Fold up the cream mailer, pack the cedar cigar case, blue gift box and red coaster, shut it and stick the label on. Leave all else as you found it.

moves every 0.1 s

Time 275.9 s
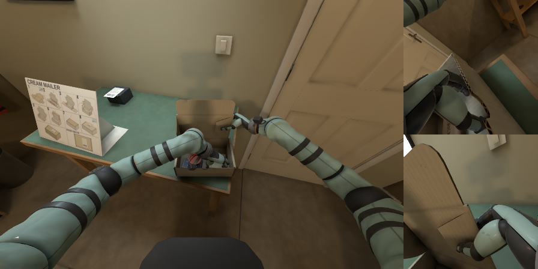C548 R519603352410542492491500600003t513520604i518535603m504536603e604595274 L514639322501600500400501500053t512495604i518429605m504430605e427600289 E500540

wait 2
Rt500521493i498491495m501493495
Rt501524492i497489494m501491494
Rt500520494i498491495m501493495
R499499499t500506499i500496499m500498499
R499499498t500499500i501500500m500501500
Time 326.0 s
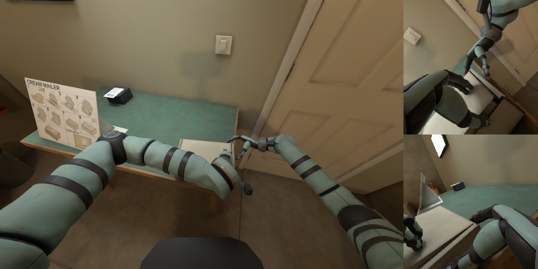C548 R530626338417542463460500591081t513489603i518578607m503590605e601606264 L519620313503599515476515404055t513492605i518425606m503426605e439577302 E500540

Ri500497500 L499507497t500498500i500503500m500504500
Ri500498500 L499506498i500502500m500504500
Lt501500500
Ri500499500 Li500500499
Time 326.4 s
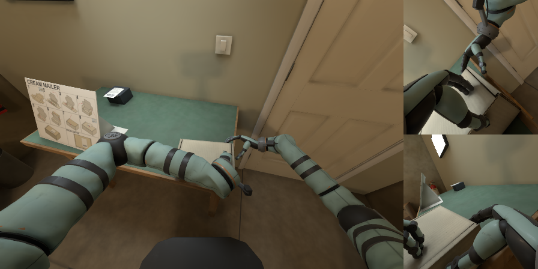C548 R530626338417542463460500591081t513489603i518578607m503590605e601606264 L519622313503599513475514404054t513493605i518428606m503427605e439577301 E500540

Lt500501500i500499500m500504500
Ri499499500
Ri499500500
Lm500502500
hold
hold
Lt500501500m500498500
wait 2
Lt500501500i500499500
Lm500498501
Ri501500500
hold
Lm501497501
hold
Lm501497500
Lm500497500
hold
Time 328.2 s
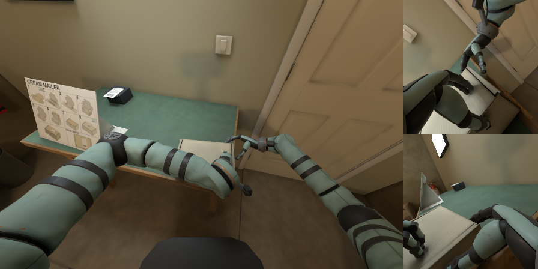C548 R530626338417542463459500591081t513489603i518579606m503590605e601606264 L519622313503599513475514404058t513496605i518426606m504426605e440578301 E500540

hold
hold
Ri499500500
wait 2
Ri500506499
Ri501508498
Ri501508498
hold
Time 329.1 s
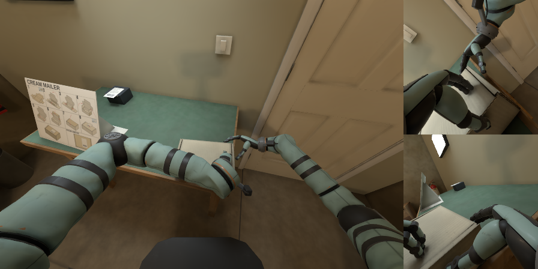C548 R530626338417542463459500591081t513489603i518587605m503590605e601606264 L519622313503599513475514404058t513496605i518426606m504425605e439578301 E500540

hold
hold
hold
Lm499499501
hold
hold
Lm499499500
hold
hold
hold
Lm500500499
Lm500501500
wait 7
Lm501501501
hold
hold
Lm501501500
Lm500501500
hold
Lm500501500
hold
hold
hold
hold
Lm500502500
hold
hold
hold
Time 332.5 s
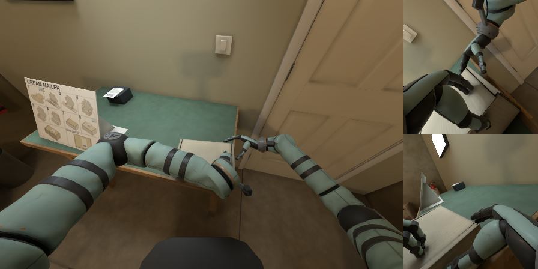C548 R530626338417542463459500591081t513490603i518589604m503590605e601606264 L519622313503599513475514404058t513496605i518426606m503426605e439578301 E500540

hold
hold
hold
hold
hold
hold
hold
hold
hold
hold
hold
hold
Lm501502500
hold
hold
hold
hold
hold
hold
hold
hold
hold
Lm500502500
hold
hold
hold
Lm499502500
hold
hold
hold
hold
hold
Lm500501500
hold
hold
hold
Lm501501500
hold
hold
Lm500501500
hold
hold
hold
hold
hold
hold
Lm500500501
hold
hold
hold
hold
hold
hold
hold
hold
hold
hold
hold
hold
hold
hold
Lm500499500
hold
hold
hold
hold
hold
hold
hold
hold
hold
hold
hold
hold
hold
hold
Lm500499500
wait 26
Lm501499501
hold
hold
hold
hold
hold
Lm500499501
Lm500499500
hold
hold
Lm499499500
hold
hold
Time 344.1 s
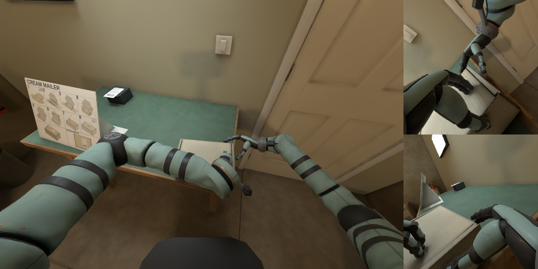C548 R530626338417542463459500591081t513490603i518589604m503590605e601606264 L519622313503599513475514404058t513496605i518426606m503425605e439578301 E500540

Lm500499500
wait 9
Lm500499501
Rt500509501i500493501m500496500 L499498499t500499500i500502500m500503501
R500499502500501500500t500515501i500487501m500490500 L499493499t500493500i500507500m500509500
R502498505500502500500t500517501i500485501m500487500 L499486499t500490500i500511500m500512500
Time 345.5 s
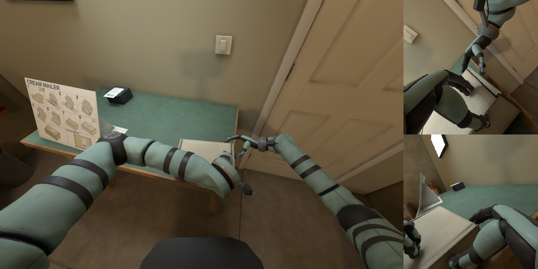C548 R531626339417542464460500592068t513500604i518579605m503583605e601606264 L519620313502599513475513404050t513493605i518430606m503431606e439577301 E500540

R507496506500502500500t499515500i500487500m500487500 L497478499499501500500t500490500i500511500m500511500
R513492506500502499500t499513500i500488500m500488500 L492473499498503500500t500505500i500505500m500505500
R523485502t500512500i500488500m500488500 L482474499496507500500t500500499
R532478498i500495500m500488500 L474477499494511501500t500490499i500507499m500504499
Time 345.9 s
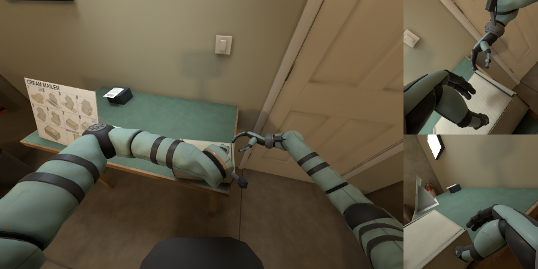C548 R539622341416543466462501593037t513516604i518564605m503567605e604603264 L514610312503600508468509406039t513489605i518437606m503438606e434571303 E500540

R537474496501500500500t500502500i500495500m500493500 L468480498493514502500t500499500i500502500m500501500
R537472497503500498500t500502500i500497500m500495500 L466482498492515502500t500497500
R528473503507500493500i500497500m500499500 L467484498492516502500t500498500m500499500
R519474511511500489500t501512498i500492498m500497499 L468486499492516503500
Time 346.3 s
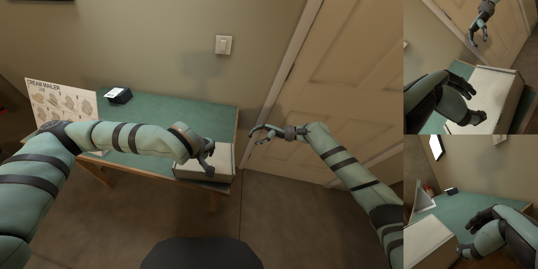C548 R553612341418549469463497593030t513518604i518560605m503561605e612596262 L502603312501600498449499414033t513484605i518440606m503439605e415566300 E500540

R511475518516500485500t500501500i500499500m500499500 L469488499493516503500
R506476521519499482500t500507499i500495499m500497500 L470489499493517503500
R505476522520500482500t500495501i500503501m500500501 L470489498493517504500
R504477522520501482500t500496501 L470490498493516504500
